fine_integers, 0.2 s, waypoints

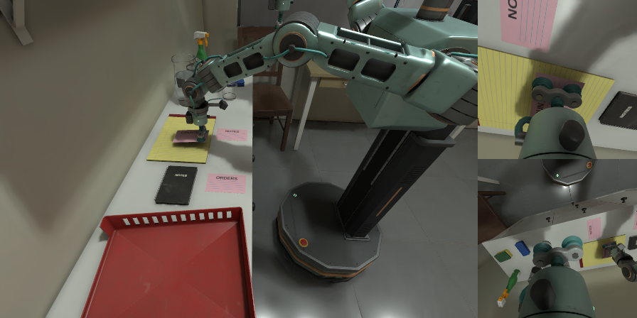R 408 -214 345, 0 0 -100, 0 100 0, 40. L 671 37 39, -2 1 -100, 0 100 1, 0. Camera 515 681 545, 2 -72 -69, -100 -5 3
40828,-21413,34487,-12,31396,-30,4000,67074,3684,3869,0,-31246,-179,0

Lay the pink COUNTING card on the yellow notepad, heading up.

40827,-21385,34491,-10,31404,-27,4000,68735,2891,1451,-17,-31354,-128,0
